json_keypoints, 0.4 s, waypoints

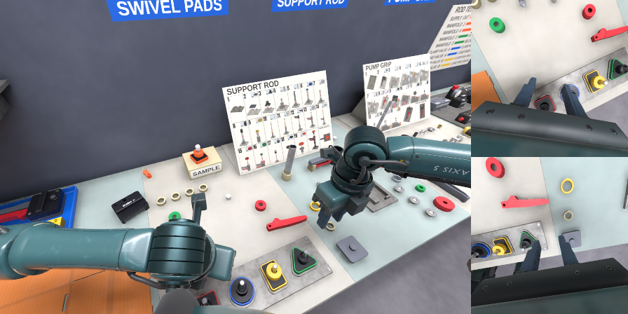R 338 -300 107, -1 0 -100, 19 -98 0, 35. L 315 -17 92, 33 -17 -93, -46 -89 0, 52. Base. Camera 112 -20 540, 74 -18 -65, -23 -97 0
{"right": {"points": [339.0, -300.1, 227.0, 332.7, -272.8, 107.1, 343.1, -327.3, 107.0]}, "left": {"points": [276.3, 3.8, 204.0, 298.8, -48.6, 92.4, 332.1, 15.4, 92.4]}, "base": [0.0, 0.0, 0.000]}

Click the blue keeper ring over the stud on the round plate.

{"right": {"points": [339.3, -299.8, 226.9, 333.0, -272.6, 106.9, 343.4, -327.1, 106.8]}, "left": {"points": [296.3, 93.5, 200.7, 328.5, 47.4, 88.7, 347.4, 117.1, 88.8]}, "base": [-0.2, 0.1, 0.000]}
